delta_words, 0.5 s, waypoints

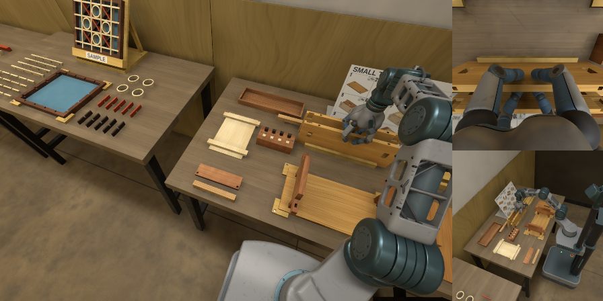R 505 624 520, 0 100 0, -39 0 92, 26, tips 0 -23 158, 23 0 158, 0 23 158, -23 0 158. Base. Head 22 54. Camera 1544, 0 81 59, 100 0 0

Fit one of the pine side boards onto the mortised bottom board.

R right 0 close 20t500524485i462500474m500462473r537500474 B500500500
